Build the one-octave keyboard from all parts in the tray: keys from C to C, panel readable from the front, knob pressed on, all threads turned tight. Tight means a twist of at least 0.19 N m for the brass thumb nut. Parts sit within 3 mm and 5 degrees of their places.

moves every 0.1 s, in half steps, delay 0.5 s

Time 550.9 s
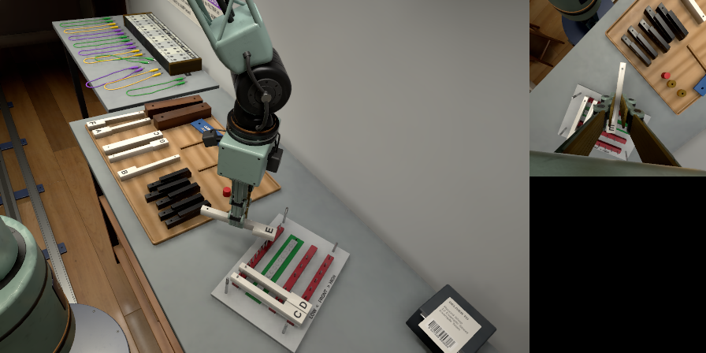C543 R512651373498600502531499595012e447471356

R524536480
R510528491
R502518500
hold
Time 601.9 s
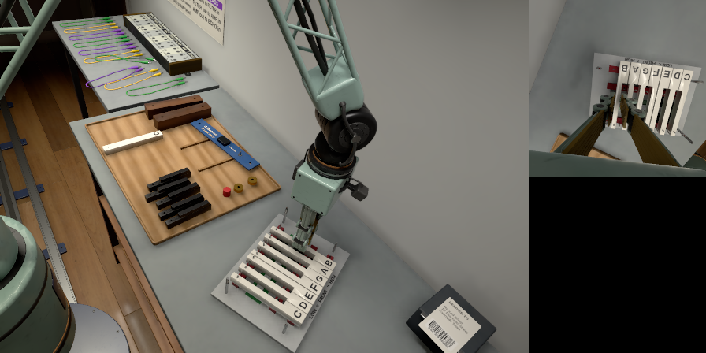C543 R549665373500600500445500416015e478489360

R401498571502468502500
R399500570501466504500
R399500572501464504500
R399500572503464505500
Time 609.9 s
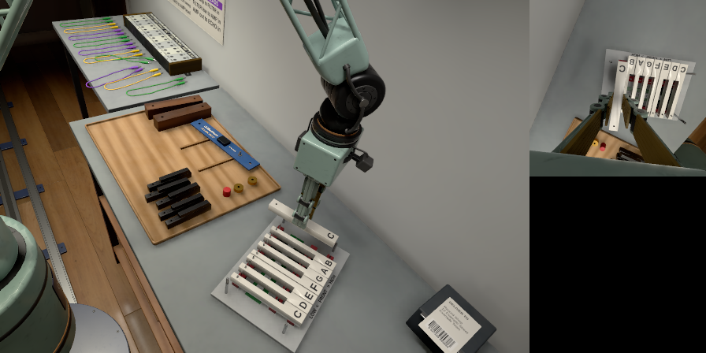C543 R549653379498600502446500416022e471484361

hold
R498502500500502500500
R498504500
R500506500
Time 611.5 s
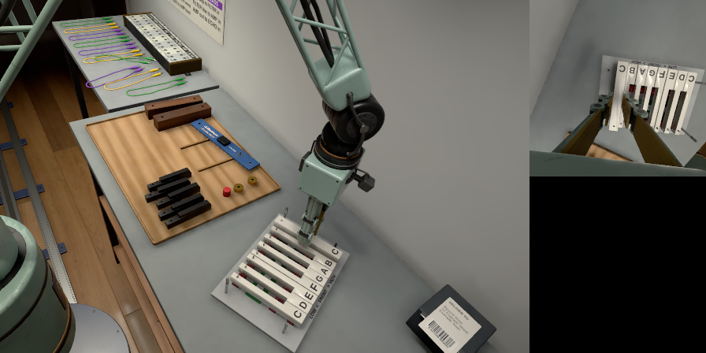C543 R553663377500600500445500416022e477489361

hold
hold
R500500500500500500510
R500500500500500500505
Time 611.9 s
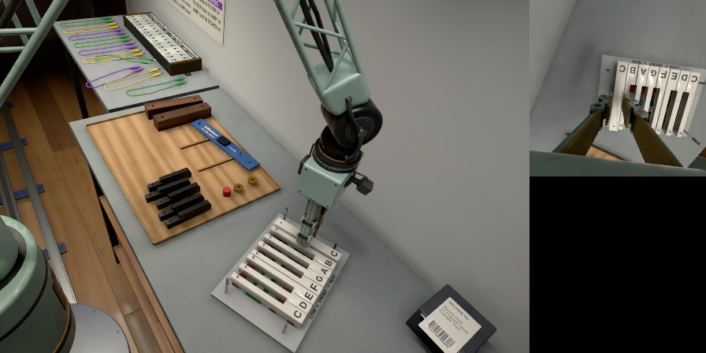C543 R553665377500600500445500416022e479490361

hold
hold
hold
hold
R498488500
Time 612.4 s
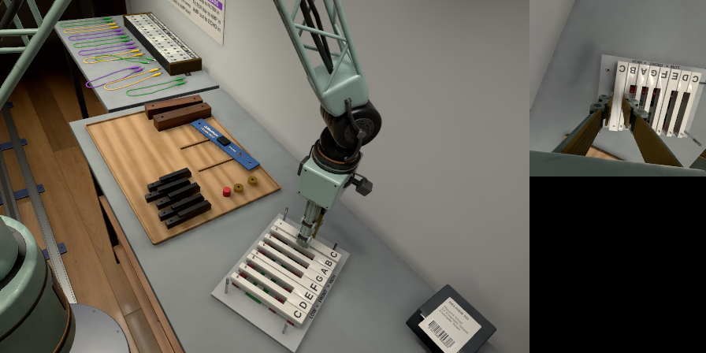C543 R553666377500600500445500416022e479490362

R494472501
R476456512500506500500
R453454525500514500500
R429460539500530500500
R413472546500546502492
R409484548500558502500
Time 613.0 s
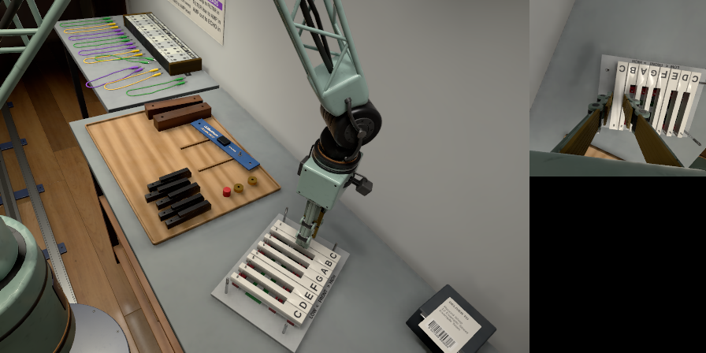C543 R552665377500600500445500416028e479490362

R411492546500562502500
R415498545501562504500
R415500545501562504500
R416500543501562504500
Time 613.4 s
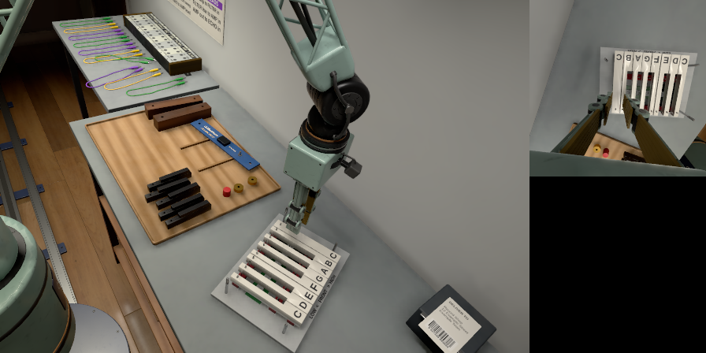C543 R543656382501600500436501423028e468483363

R418500543502562502500
R418500541504562503500
R418502543503562505500
R420500543503560505500
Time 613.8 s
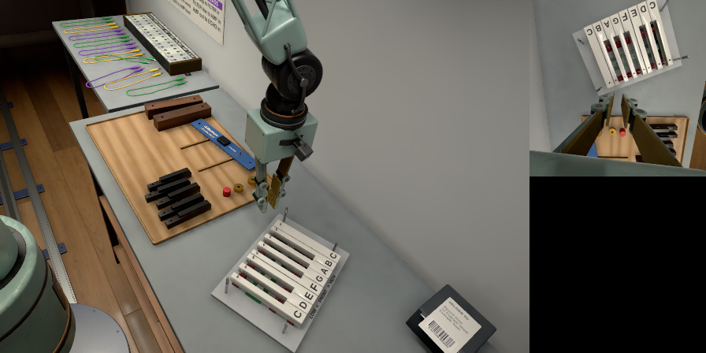C543 R525654392502600499409501458020e455476368

R422502542501560504500
R420500539501560504500
R422502542504558503500
R420504541504556503500
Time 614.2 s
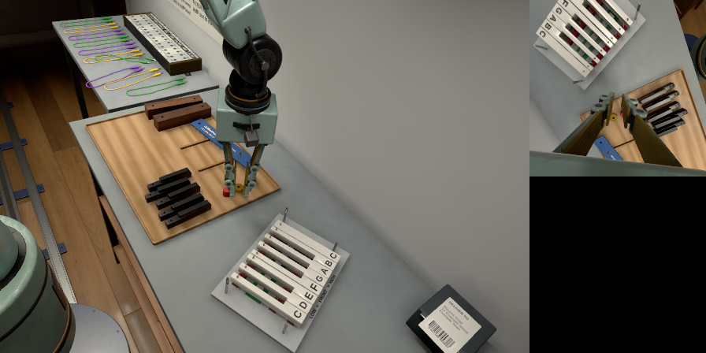C543 R507654401502600499400502502020e445472372

R420506543503556505500
R417512545503548505500
R416518543503536505500
R433526535503520505500
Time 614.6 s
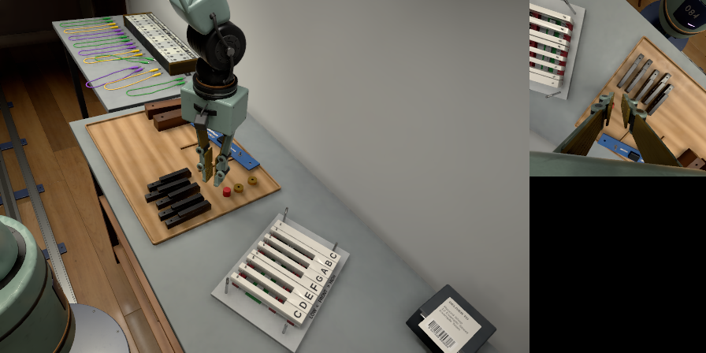C543 R491654410502600499411502545020e436470376

R451532524501508504500
R475532514
R489526506
R498514500503500505500
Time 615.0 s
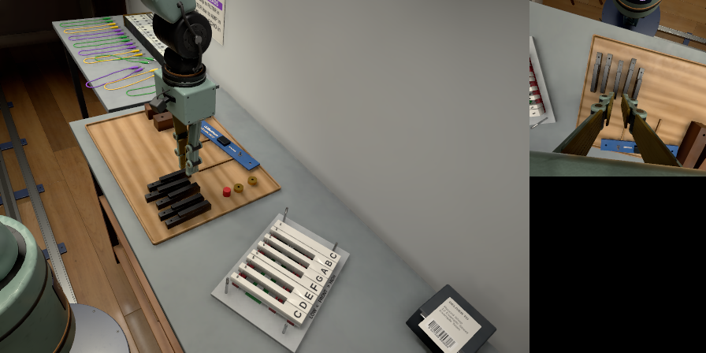C543 R474655418502600499435502576020e428468381

hold
hold
hold
R502506500500496500500
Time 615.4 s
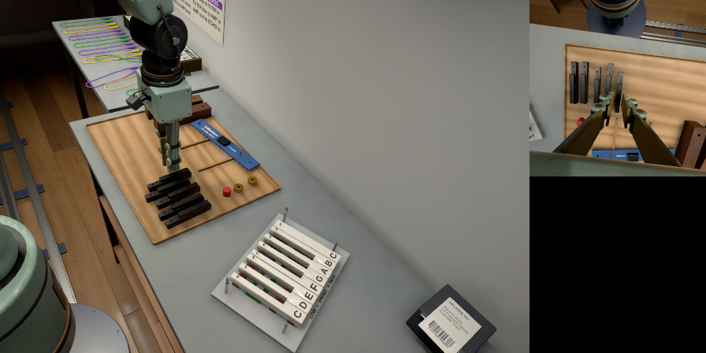C543 R463661424502600499443502582020e427470388

R502514500500494500500
R502522500
R500524500500498500500
R500522500
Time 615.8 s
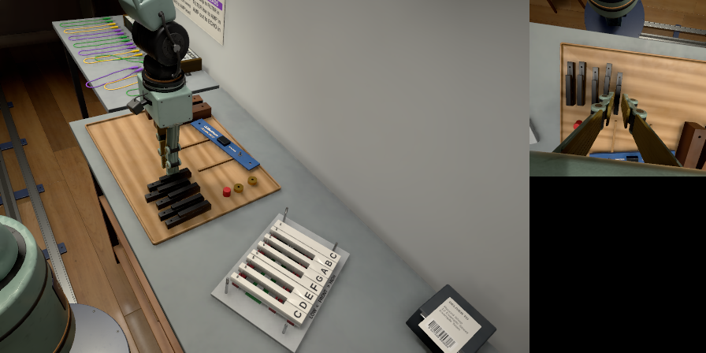C543 R462663424500600500443500582020e429471389

R500518502
R500514500
R500510500
hold
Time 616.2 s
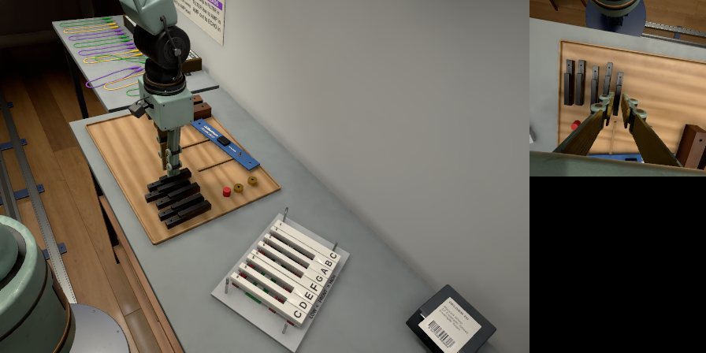C543 R463666424500600500441500581020e431472391

hold
hold
R500500500500500500488
hold
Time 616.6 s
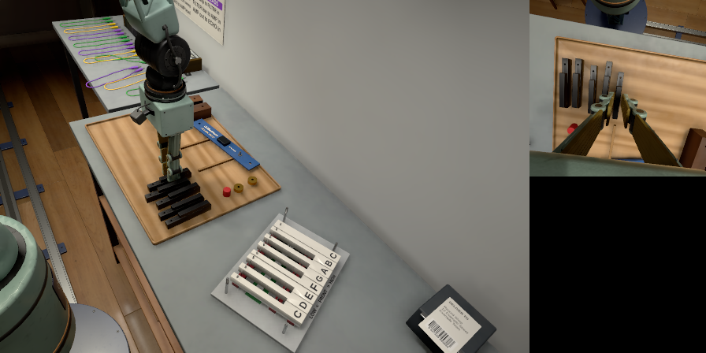C543 R463670424500600500440500580020e434475395

hold
hold
hold
hold
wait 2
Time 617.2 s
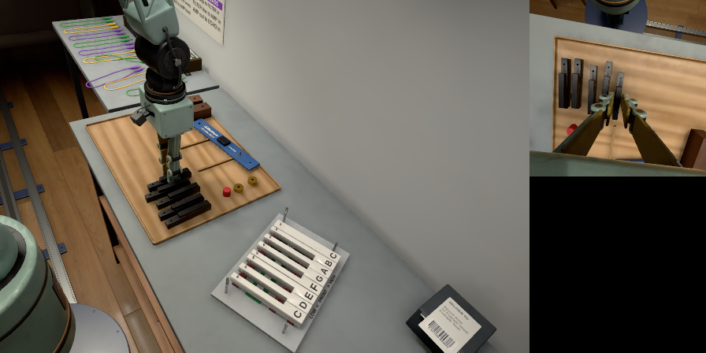C543 R463670424500600500440500580018e434475395

R500484500
R502466500
R509442493500502500500
R520430487500506500500
R539426472500516500500
R563438462500528500500
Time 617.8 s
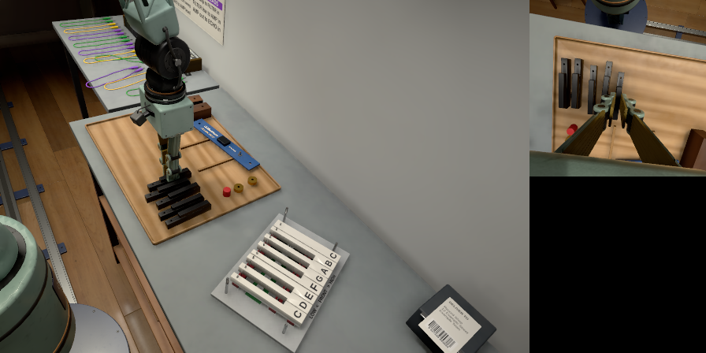C543 R463670424500600500440500580012e434475395

R586456447498540500500
R600470438496548497500
R607486431497552495500
R609494429497554495500
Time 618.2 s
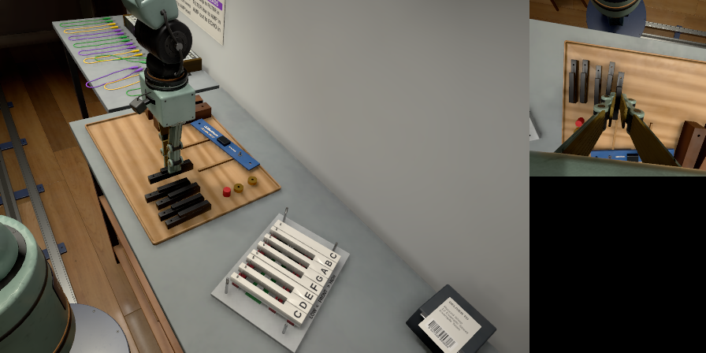C543 R465659423500600501442499581012e427469385

R611500429495554493500
R609502429493554495500
R609504429493554495500
R611504429495554493500
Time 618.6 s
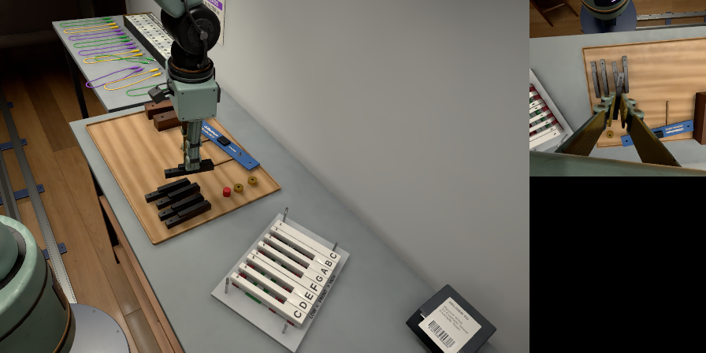C543 R481649413499600502465498594012e428466373

R609504429495554493500
R609506431495550493500
R602514436495540495500
R591520440495530495500
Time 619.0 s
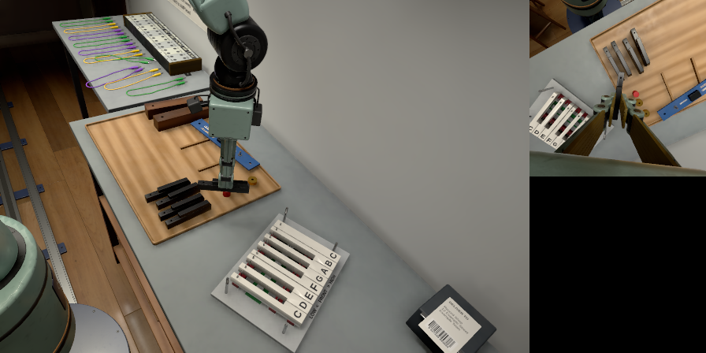C543 R504648398500600502504498600012e439469367

R575530454497518495500
R552536466497508495500
R527536482
R507530493
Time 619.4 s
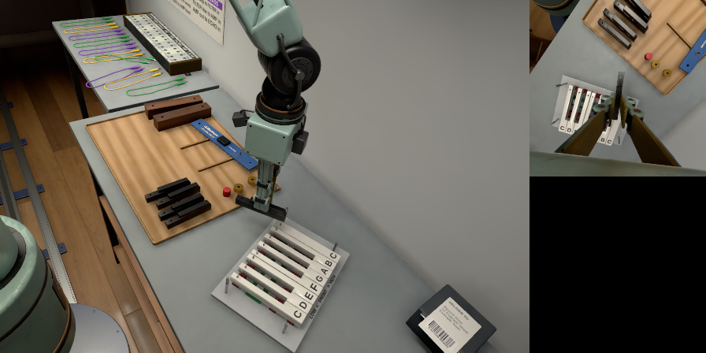C543 R527648384501600500541499591012e452474362

R500518500
hold
hold
hold
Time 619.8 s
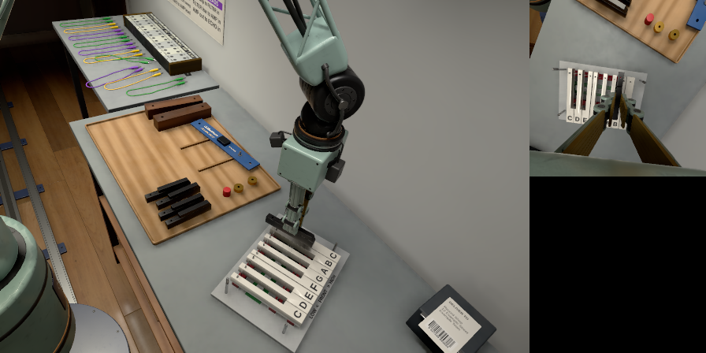C543 R542653374501600499554500584012e465480359

hold
R500502500
R500506500
R500508500
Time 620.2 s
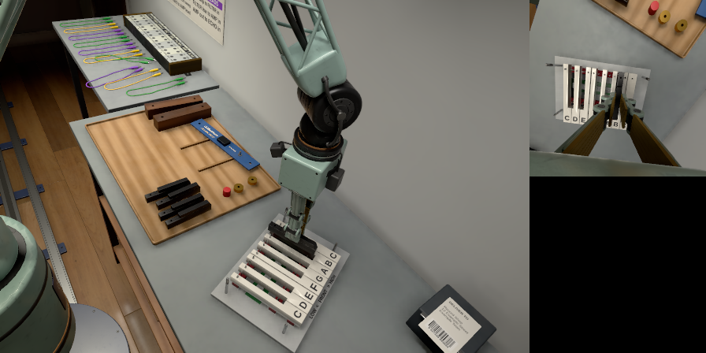C543 R543657373503600498554500584012e467482359

R500510500
R500510500
R500512500
R500512500
R500512500
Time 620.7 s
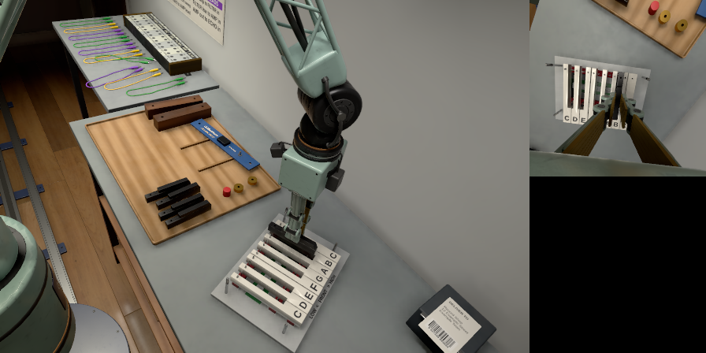C543 R543658373503600498554500584012e468482359

R502510498502500500500
R502510498502500502500
R502512498503500505500
R502514500
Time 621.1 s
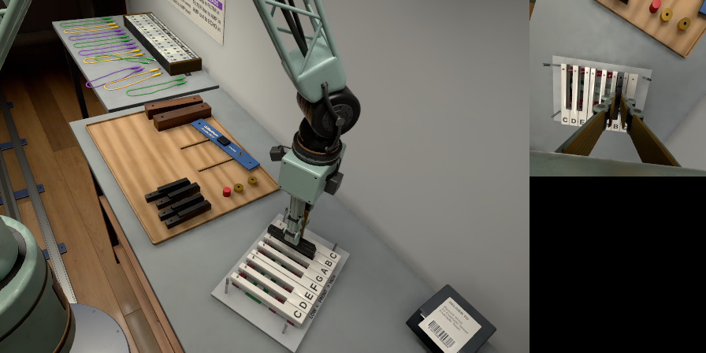C543 R543660373503600498554500584012e469483360

R500512500502500502500
R500510500
R500508500
hold
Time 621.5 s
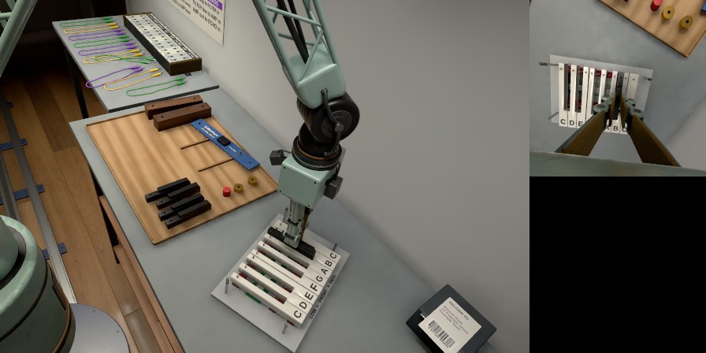C543 R544663373502600499554500584012e471484360

hold
hold
R500504500500500500510
R500504500500500500504
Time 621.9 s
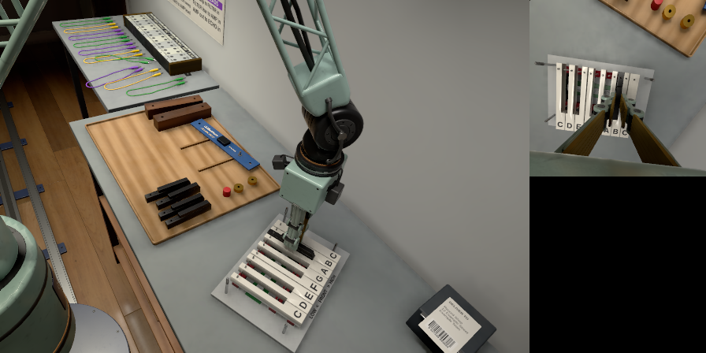C543 R544665373500600500554500584012e474486359

hold
hold
hold
hold
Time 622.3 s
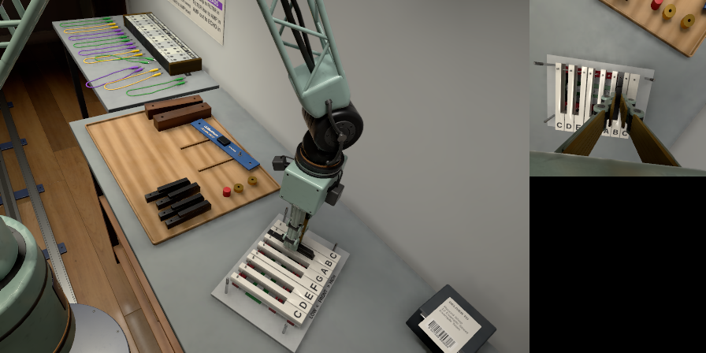C543 R544666373500600500554500584012e474486359

R500484500
R496468501
R478456511500498500500
R456454523500492500500
R425462538500476500500
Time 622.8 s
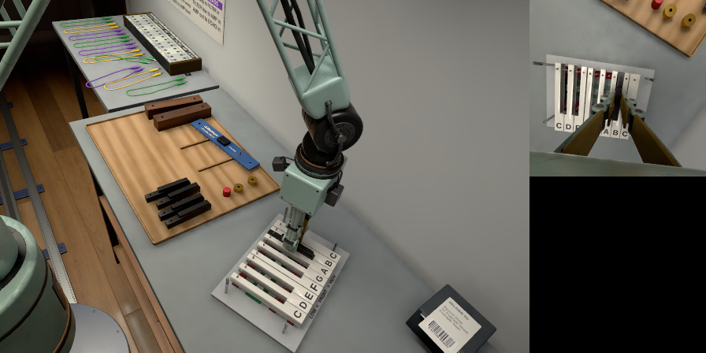C543 R544666373500600500554500584016e475487359

R402472551500462500500
R391486559500452502500
R387492558499446504503
R387498558501442504500
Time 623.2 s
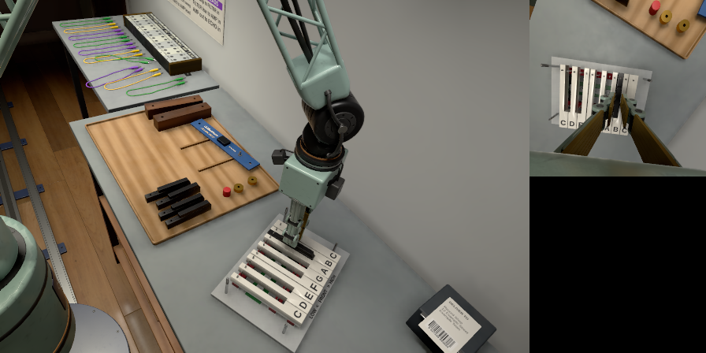C543 R542660373500600500554500584016e470483359

R385500558501440504500
R385500558501440504500
R387502560501442504500
R385502558501442506500
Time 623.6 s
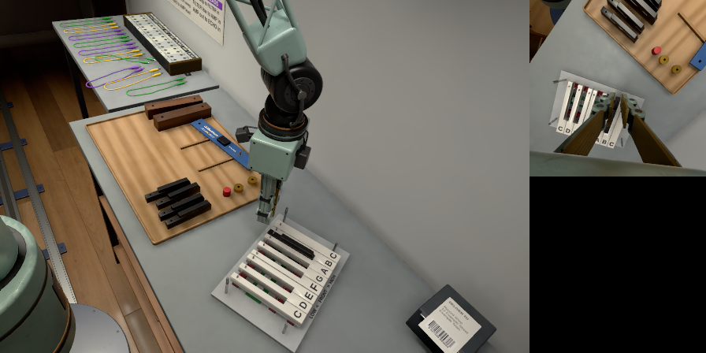C543 R523654384502600500531500595016e454475363

R387506556503444507500
R393510555503452507500
R402516551503464507500
R422526540503478507500
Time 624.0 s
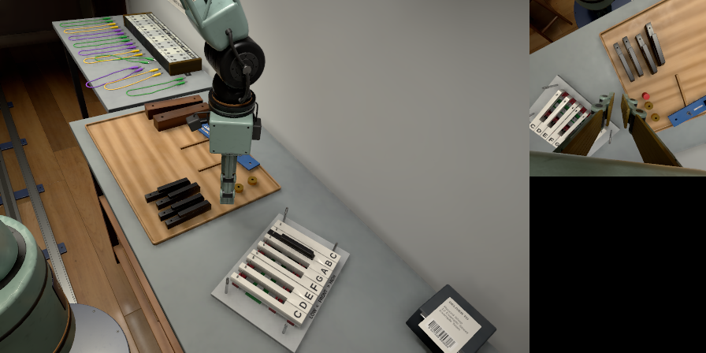C543 R499654396502600499489501599019e440470369

R445532527503490505500
R471534515
R489528504
R500516500503500505500
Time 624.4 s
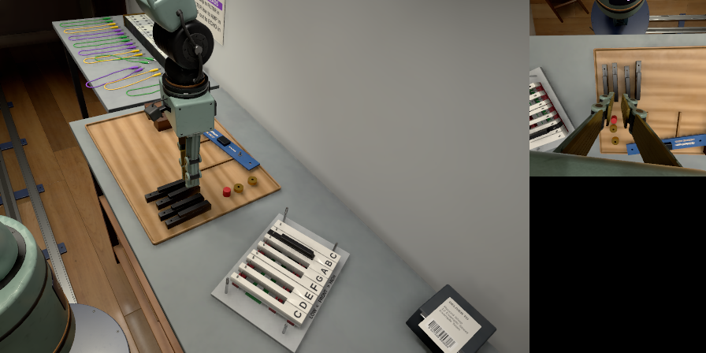C543 R476655408503600499451502587019e428467375

hold
hold
hold
R500506500
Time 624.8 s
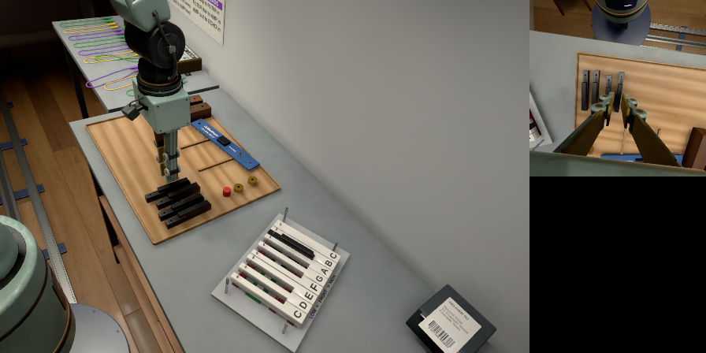C543 R463661414502600499442502582019e427468383

R500514502
R502520502
R500524500
R500522500
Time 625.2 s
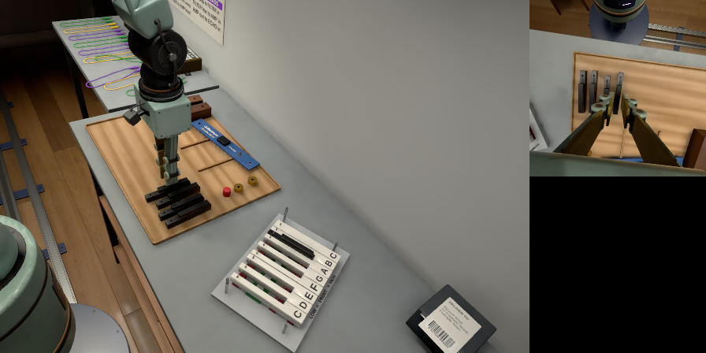C543 R463663414500600500442500582019e429470384

R500520500
R500512500
R500508500
hold
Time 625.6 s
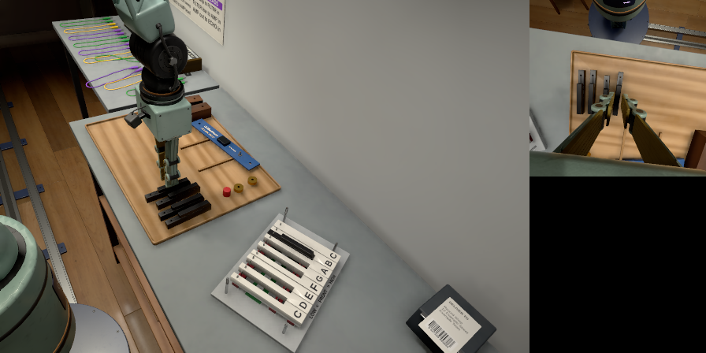C543 R464665415500600500442500582019e432471386

R500502500
hold
R500500500500500500489
R500500500
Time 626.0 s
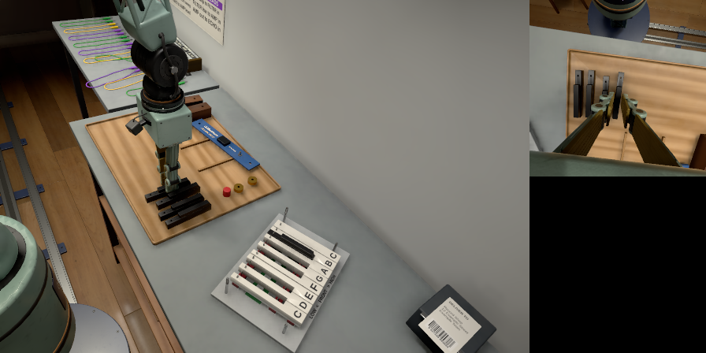C543 R464669415500600500442500582019e435473389

hold
hold
hold
hold
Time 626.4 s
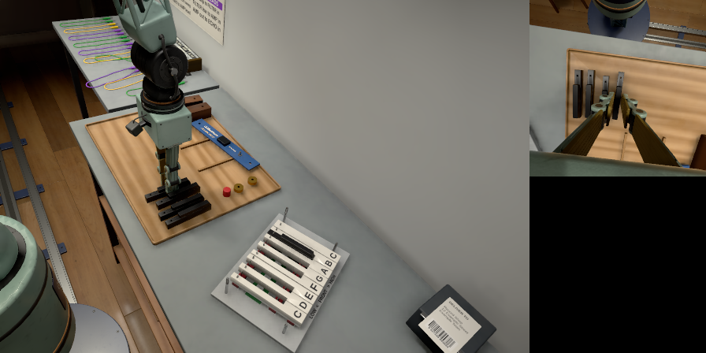C543 R464670415500600500442500582019e436473390

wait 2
R500486500
R502470500
R507446495500502500500
R516430489500506502500
R537426476500516502500
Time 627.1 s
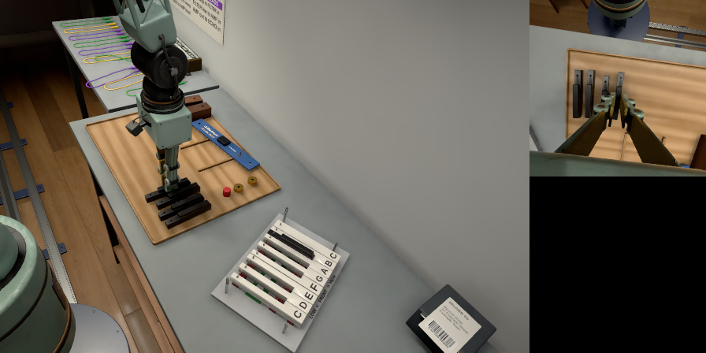C543 R464670415500600500442500582012e436473390

R559436465500528500500
R581454451500540500500
R595468441498548498500
R604482436497552495500
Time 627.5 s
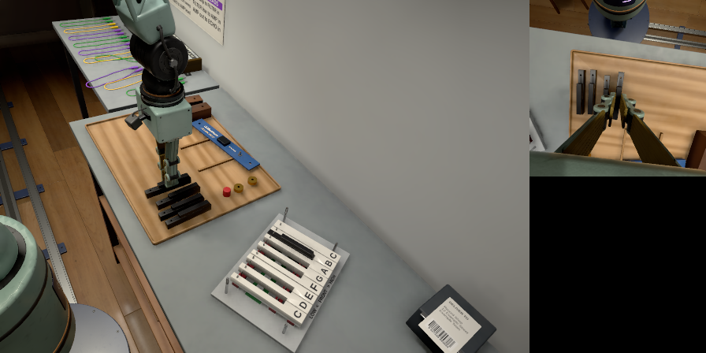C543 R464664415501600500443500582012e430470384

R604492434495552495500
R605500432495552495500
R607502433495554495500
R605502432495554493500
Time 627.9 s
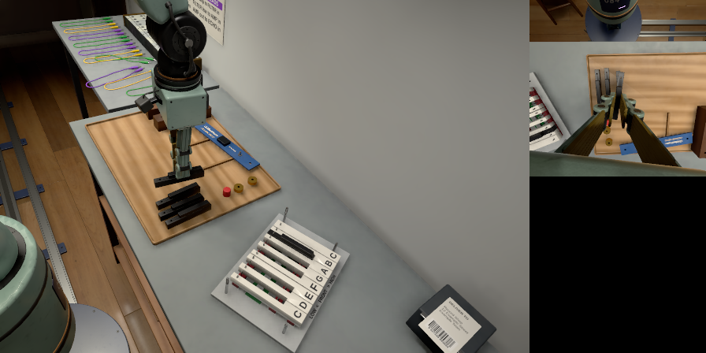C543 R475650407499600502459498591012e425465371

R605504432493554493500
R607506433493552495500
R604508434495550495500
R597514439495540495500
